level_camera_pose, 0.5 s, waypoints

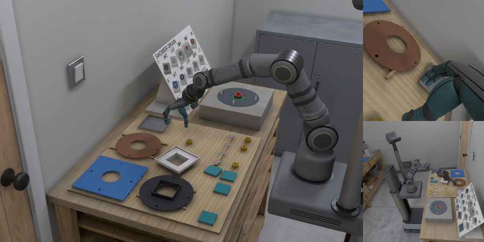R -4 866 1472, 4 100 -2, -93 4 36, 64, tips 12 1 105, 18 77 105, 3 78 105. Base. Camera 947, 1 50 86, 100 -2 0
R499717618504600498407504536064t500500500i500500500m500500500 B500500500

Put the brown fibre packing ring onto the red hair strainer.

R478724599504600498407505536064m500501500
